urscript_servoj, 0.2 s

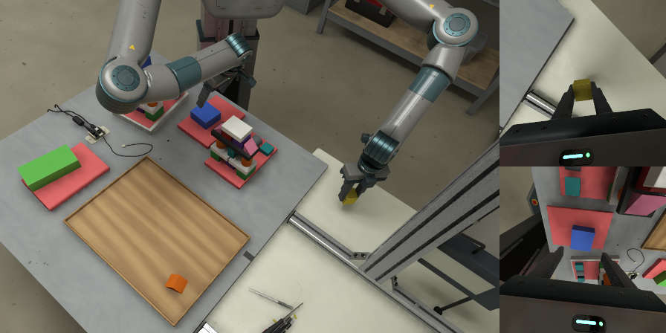R joints 73 21 -110 140 -99 88 85, 236 -118 162, -28 -21 -94, 60 -80 0, 94. L joints 86 35 -124 86 -92 53 -130, 631 272 66, 1 0 -100, 5 100 0, 38. Torso joints 816. Base. Camera 1087 -263 1015, -53 21 -82, 21 97 11
servoj([1.2794, 0.3589, -1.9126, 2.4391, -1.7301, 1.5375, 1.4893]) # right
rq_move(68) # right
servoj([1.5039, 0.6130, -2.1683, 1.5004, -1.5998, 0.9302, -2.2735]) # left
rq_move(180) # left
set_torso([0.816])
set_base([0.000, 0.000, 0.0000])

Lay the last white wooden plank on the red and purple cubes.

servoj([1.1905, 0.3643, -1.9815, 2.3829, -1.7967, 1.5241, 1.4636]) # right
servoj([1.5036, 0.6128, -2.1681, 1.4994, -1.5990, 0.9305, -2.2744]) # left
rq_move(255) # left
set_base([0.000, 0.000, 0.0003])
